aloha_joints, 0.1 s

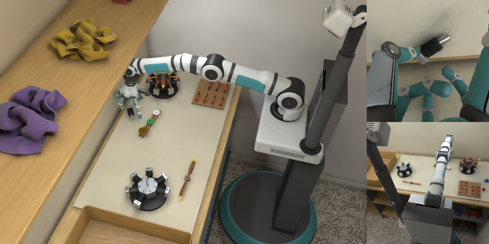R joints 0 72 35 2 63 -33, 848 16 81, 15 4 -99, 83 54 15, 54, tips 0 -34 146, 112 -36 129, 20 28 146, -20 28 147, 20 7 93. Torso joints 729. Base. Camera 178 1287 1487, 19 -65 -74, -96 -28 0
[-0.007, 1.262, 0.615, 0.042, 1.106, -0.579, 0.34, 0.000, -0.034, 0.146, 0.112, -0.036, 0.129, 0.020, 0.028, 0.146, -0.020, 0.028, 0.147, 0.020, 0.007, 0.093, 0.729, 0.000, 0.000, 0.000]

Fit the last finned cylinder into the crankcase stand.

[-0.007, 1.256, 0.624, 0.042, 1.098, -0.581, 0.34, 0.000, -0.035, 0.147, 0.112, -0.036, 0.129, 0.021, 0.029, 0.147, -0.020, 0.029, 0.146, 0.019, 0.007, 0.093, 0.729, 0.000, 0.000, 0.000]
